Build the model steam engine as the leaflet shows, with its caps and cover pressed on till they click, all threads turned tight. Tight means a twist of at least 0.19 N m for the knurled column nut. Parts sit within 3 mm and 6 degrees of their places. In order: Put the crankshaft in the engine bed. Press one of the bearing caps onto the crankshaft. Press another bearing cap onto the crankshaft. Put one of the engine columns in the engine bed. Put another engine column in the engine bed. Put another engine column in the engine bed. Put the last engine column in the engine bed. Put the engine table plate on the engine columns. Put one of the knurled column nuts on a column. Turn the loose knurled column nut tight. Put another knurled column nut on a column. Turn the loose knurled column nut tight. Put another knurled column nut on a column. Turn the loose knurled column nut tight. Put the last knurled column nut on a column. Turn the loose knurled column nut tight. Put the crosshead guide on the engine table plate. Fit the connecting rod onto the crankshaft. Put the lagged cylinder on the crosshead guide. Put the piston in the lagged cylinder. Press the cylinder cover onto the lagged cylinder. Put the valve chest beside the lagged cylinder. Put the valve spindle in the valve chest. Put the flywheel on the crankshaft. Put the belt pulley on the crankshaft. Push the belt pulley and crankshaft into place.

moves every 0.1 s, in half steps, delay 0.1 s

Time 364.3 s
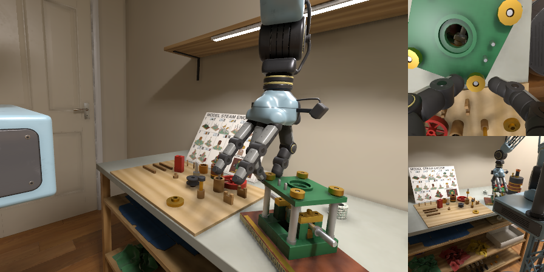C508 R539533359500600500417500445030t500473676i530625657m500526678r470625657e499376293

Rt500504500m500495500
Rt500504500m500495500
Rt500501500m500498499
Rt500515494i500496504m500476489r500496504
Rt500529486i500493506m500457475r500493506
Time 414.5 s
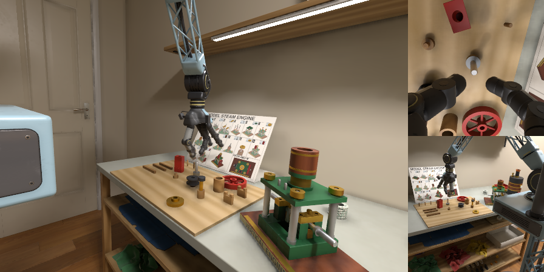C508 R495545451504600505568494573025t500475676i530618663m500523678r470623659e465389376

R502544499i500503497
R499540498i500504496
R500530500
R500516500i500506495
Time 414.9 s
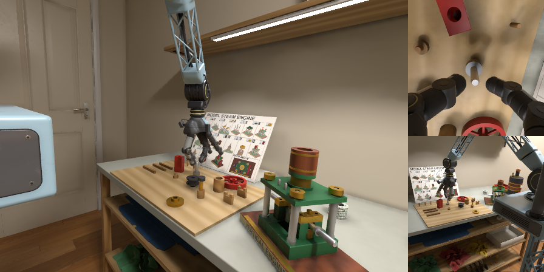C508 R495554451504600504568494573025t500475676i530615665m500523678r470623659e466394380

hold
R500498500
Ri500505496
Rt500502500i500507494m500499500r500502498
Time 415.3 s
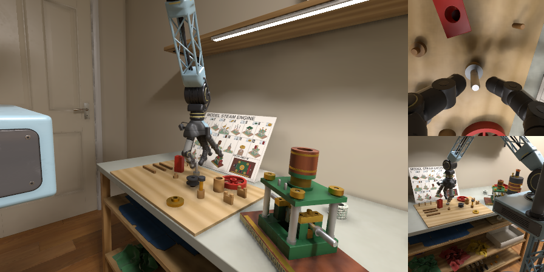C508 R495556451504600505568494573025t500475676i530618663m500523678r470623659e467396381

R500502500t500505500m500495500
hold
R500502500t500505500m500495500
Rt500505500m500495500
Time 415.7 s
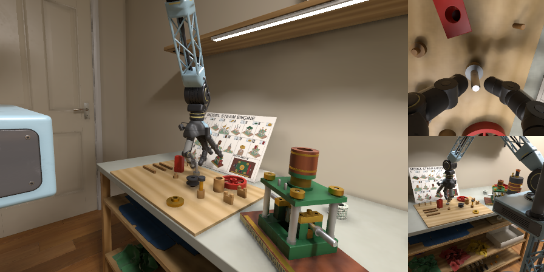C508 R495556451504600505568494573018t500478676i530624658m500520678r470622660e467396381

Rt500505500m500495500
Rt500505500m500495500
Rt500499500m500495500
Rt500511495i500498501m500483492r500501499
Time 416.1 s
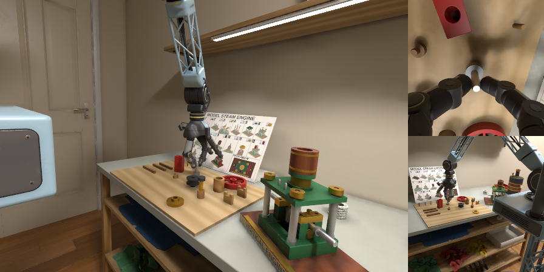C508 R495557451504600505568494573009t500483676i530625657m500515678r470622660e467396381

Rt500522489i500495504m500467481r500498502
Rt500532482i500493506m500457470r500494505
R500494500t500531483i500492506m500458472r500492506
R500490500i500492506m500457472r500491506
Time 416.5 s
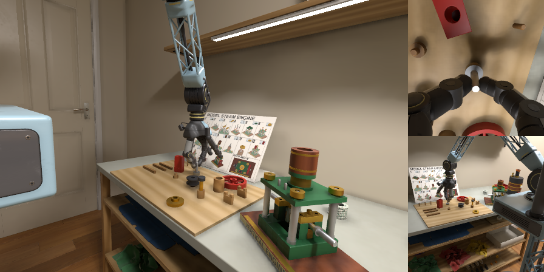C508 R495557451504600505568494573005t500484675i530620661m500512677r470619662e467396381

R500484500i500492506r500493505
R499478498i500492505r500492505
R499474498i500492505r500492505
R499476498i500492505
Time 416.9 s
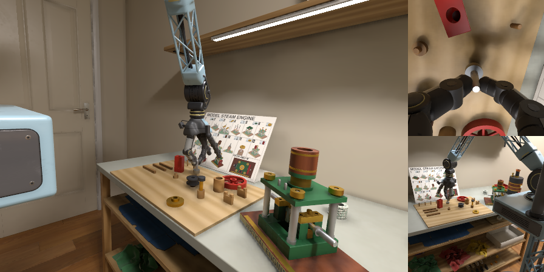C508 R495554451504600505568494573005t500484675i530610668m500512677r470609669e466394380

R500486500i500492505r500495503
hold
Ri500496502r500496502
hold
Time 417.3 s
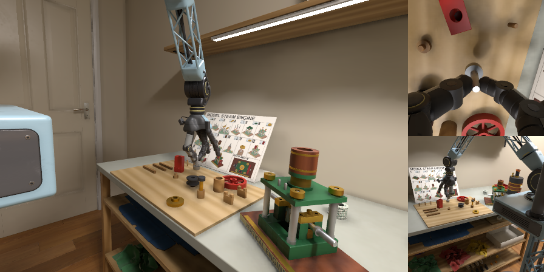C508 R495550451504600505568494573005t500484675i530601674m500512677r470602674e465392378

R501498497
R511488483500502500500i500498501r500498501
R521474463
R534456439500502500500
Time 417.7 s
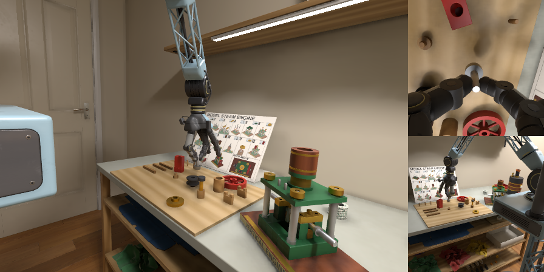C508 R497549448504600504568494573005t500484675i530598675m500512677r470599675e466391377

R543444423500504500500
R551438412
R554434407500500500500
R555434404
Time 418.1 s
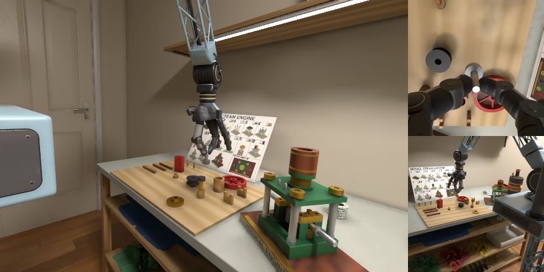C508 R506537432504600505570493572005t500484675i530597676m500512677r470598675e468381364

R554434402498496501500
R552434401498496501500
R552434401498496501500
R554436402500496500500
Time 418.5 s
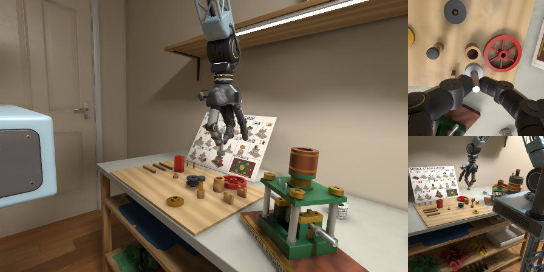C508 R517523411504600506568493573005t500484675i530597676m500512677r470598675e468370345

R556438401
R556440400497498499500
R554442400
R556446401
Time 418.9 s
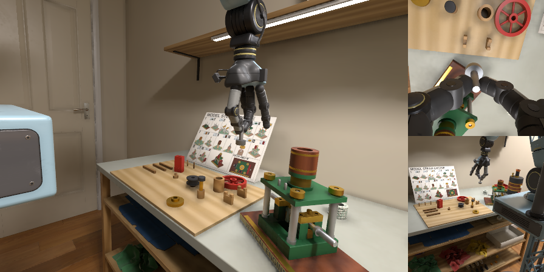C508 R529510389505600506566492575005t500484675i530597676m500512677r470598675e465363328

R559448398
R561450398498502501500
R559456398500504500500
R557468403500506500500
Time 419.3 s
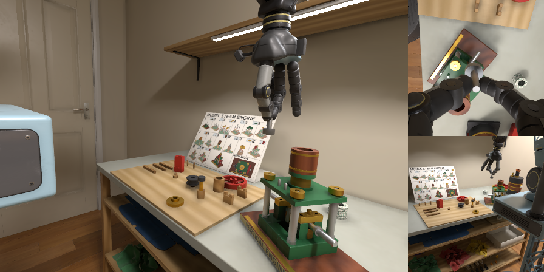C508 R542499368505600506566493574005t500485675i530597676m500512677r470598675e461359316

R553480411498508501500
R541500437498510501500
R525518462500510500500
R511532483499506498500
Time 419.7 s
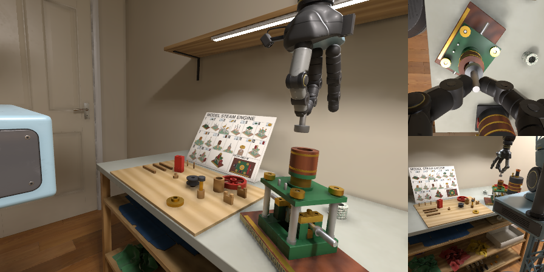C508 R552496351505600506571493570005t500485675i530597676m500512677r470598675e462358311

R502536495
R498524501
R499508503
hold
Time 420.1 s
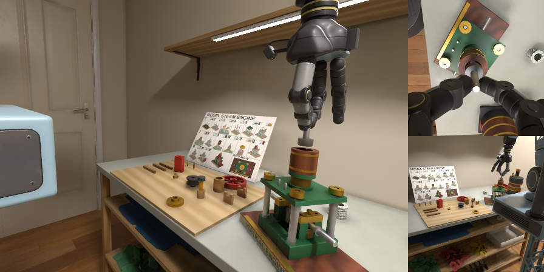C508 R553502350505600505572493569005t500485675i530597676m500512677r470598675e466359312

hold
R500504500e506502494
R500510500
R501512497
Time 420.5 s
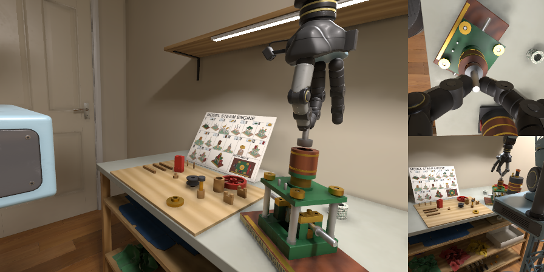C508 R552503350506600505572492569005t500485675i530597676m500512677r470598675e466360311

R501508502
R500506500
R500506500
hold
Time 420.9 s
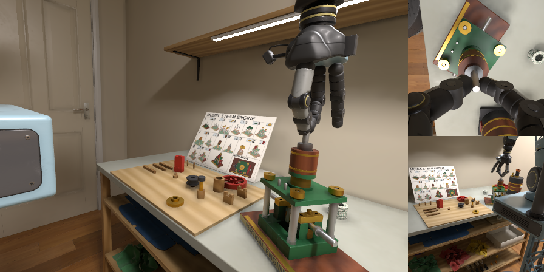C508 R553505350506600505572492569005t500485675i530597676m500512677r470598675e468360311

hold
hold
R500516500
R500532500502500499500
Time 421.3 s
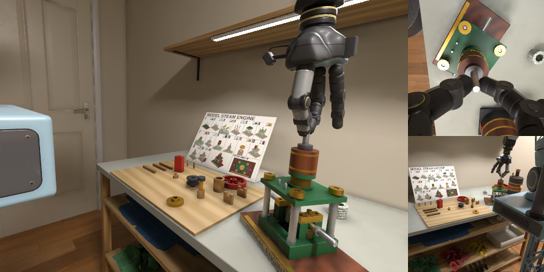C508 R553505350506600505572492569005t500485675i530597676m500512677r470598675e468360311

R500538500
R500534500
R498522501
hold
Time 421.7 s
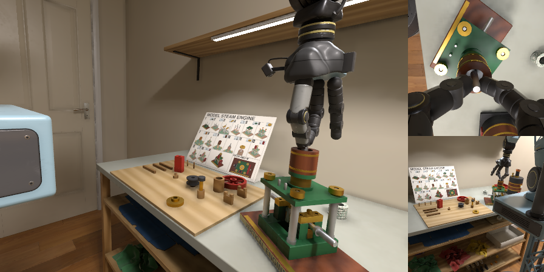C508 R553512350506600506572492569004t500485674i530597676m500512677r470598675e472362313

hold
hold
hold
R500504500
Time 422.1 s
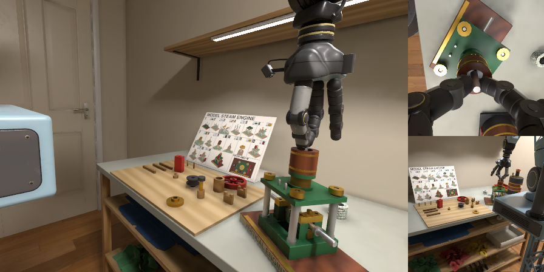C508 R553512350506600506572492569004t500485674i530597676m500513677r470598675e472362313

R500502500
R500500500
hold
R500500500
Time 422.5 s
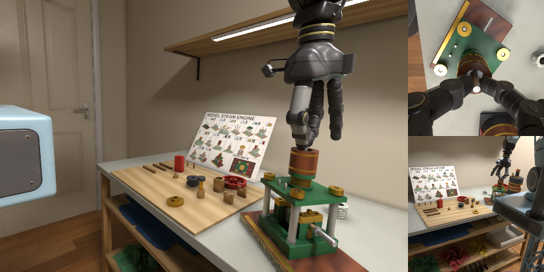C508 R553512350506600506572492569004t500485674i530597676m500512677r470598675e472362313

hold
hold
Rt500524488m500464478
Rt500509497m500485494
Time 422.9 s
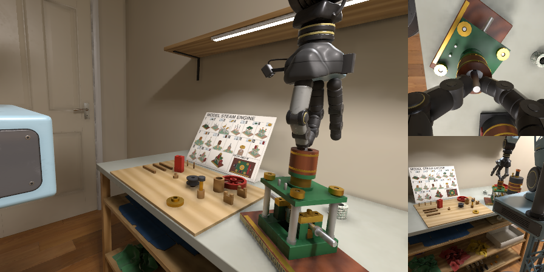C508 R553512350506600506572492569004t500485674i530597676m500512677r470598675e472362313

Rt500499500m500499500
Rm500500499
Rm500500499
Rt500500499
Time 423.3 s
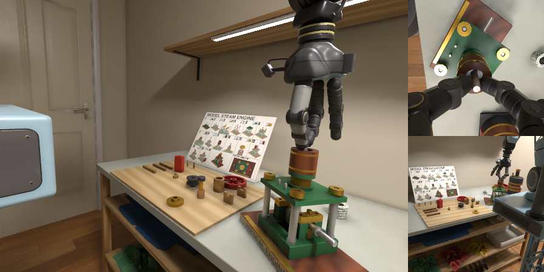C508 R553512350506600506572492569009t500483675i530597676m500515677r470598675e472362313

Rt500498500m500501500
Rt500493500i500508496m500507500r500508496
Rt500490501i500516491m500509501r500515491
Rt500493501i500516490r500515490
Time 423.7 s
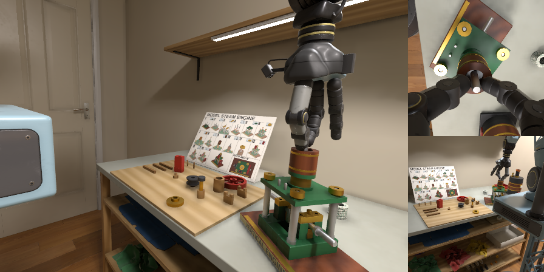C508 R553512350506600506572492569017t500479675i530602674m500519677r470602673e472362313

Rt500497501i500512492m500503501r500513491
Rr500513490
Ri500506495r500510492
Ri500505496
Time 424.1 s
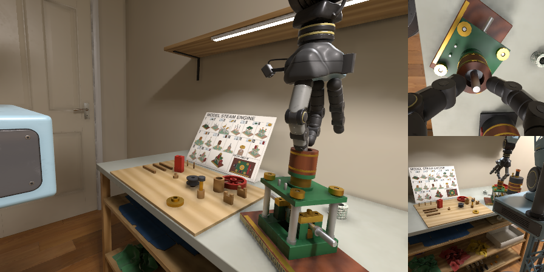C508 R553512350506600506572492569026t500475676i530615665m500524678r470620661e472362313

Ri500505496r500503497
hold
Ri500505496r500501499
R500494500i500505495
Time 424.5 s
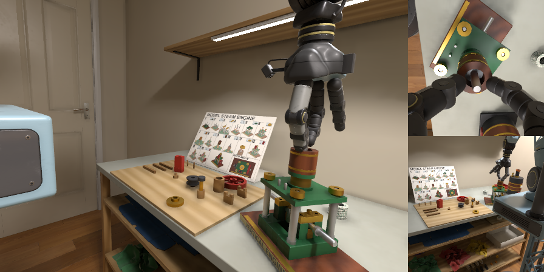C508 R553512350506600506572492569026t500474676i530619662m500524678r470624657e472362313

R500476500i500505495
R500462500i500505496
R498458501
R498468501
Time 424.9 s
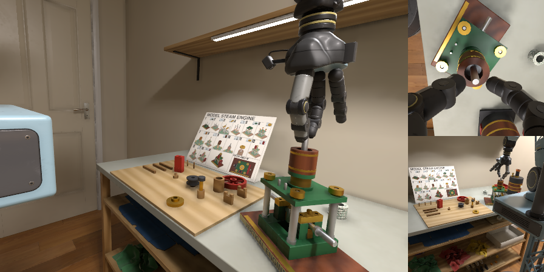C508 R552506350506600506572491569026t500474676i530622659m500524678r470625657e469361312

R500484500i500501499
R500496500
hold
hold
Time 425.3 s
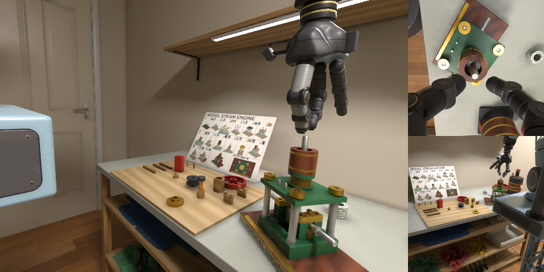C508 R552503350506600506572492569026t500474676i530625657m500524678r470625657e467360311

Rt500498501m500502500
Rt500485505m500515504
Rt500461507m500538506
Rt500447502m500555501
Rt500451496m500550495
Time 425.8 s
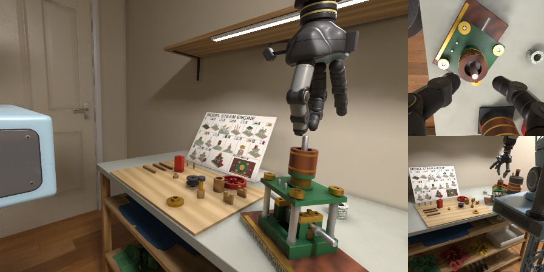C508 R552503350506600506572492569057t500460681i530625657m500540683r470625657e467360311

hold
Rt500480494m500514496
hold
hold
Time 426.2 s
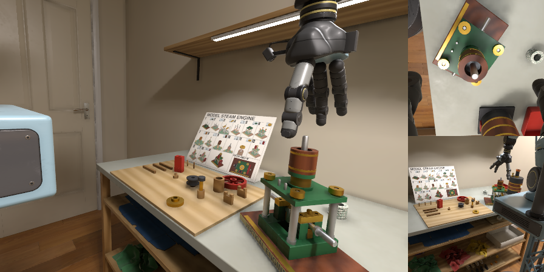C508 R552503350506600506572492569152t500413678i530625657m500589679r470625657e467360311

R481508511501492502500t500500499m500497500
R456518526499484503500t500505500m500493500
R430532542498474501500t500508500m500491500
R412542552496464501500t500510499m500491499
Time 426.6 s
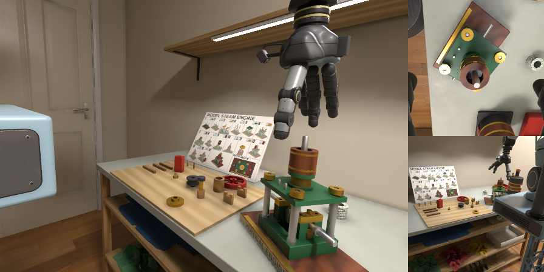C508 R548505352504600506568492573152t500411676i530625657m500587679r470625657e466359311

R399552555496460501500t500510499m500490499
R395558556496458501500t500508499m500490499
R393562557497456503500t500507500m500490500
R394564555499454503500t500506500m500490500
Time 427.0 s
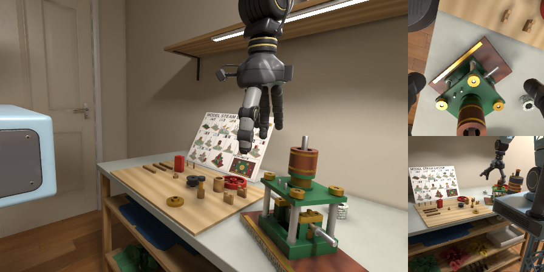C508 R528516364503600504545495589128t500423676i530625657m500573678r470625657e464359316

R396566554498454501500t500507500m500489500
R394564555498454501500t500507500m500489500
R395564556496454501500t500508499m500489500
R399564555496454501500t500508500m500489501
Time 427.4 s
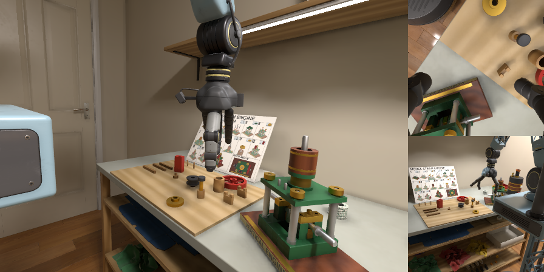C508 R505530376501600502512497599107t500430676i530625657m500561678r470625657e466362326

R408564552498456501500t500509500m500488499
R422564543498460501500t500509500m500488494
R448556527497470499500t500509500m500488488
R474546516497480499500t500509500m500490485
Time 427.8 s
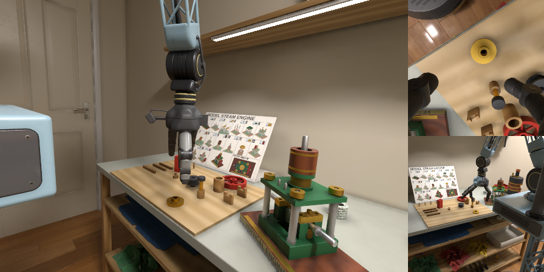C508 R485544387500600500479500598083t500439676i530625657m500546676r470625657e468369343

R489542506t500509500m500491488
R498542501t500509497m500491494
R502528499t500510491m500496498
Rt500511486m500497499
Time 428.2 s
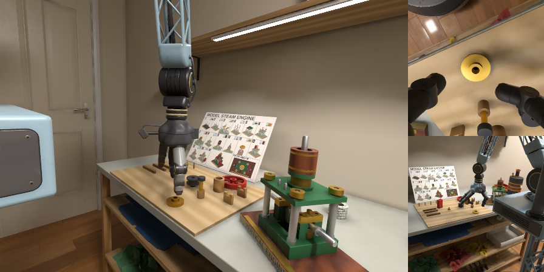C508 R481554389501600498471502596060t500450675i530625657m500532661r470625657e469375354

Rt500511485m500497500
Rt500510490m500497500
Rt500509495
Rt500501502m500496498
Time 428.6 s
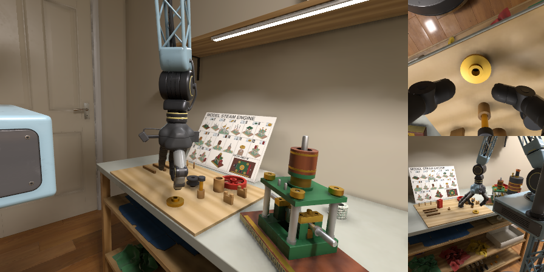C508 R482555389501600499471502596041t500464659i530625657m500528660r470624657e469376355

Rt500505502i500496504m500484493r500495504
Rt500496500i500500499m500501500r500501500
R500510500t500500498i500501499m500505502r500501499
R500524500t500503499m500507504
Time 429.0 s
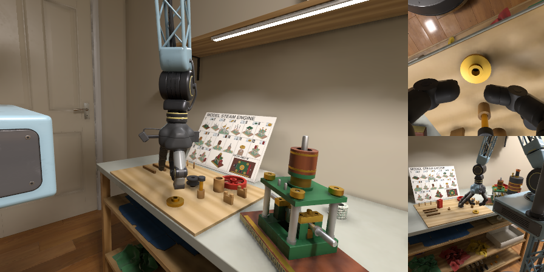C508 R482555389501600499471502596028t500468659i530622659m500519657r470622659e469376355

R498538501t500503499m500503501
R498544501
R499542498m500501500
R500534500
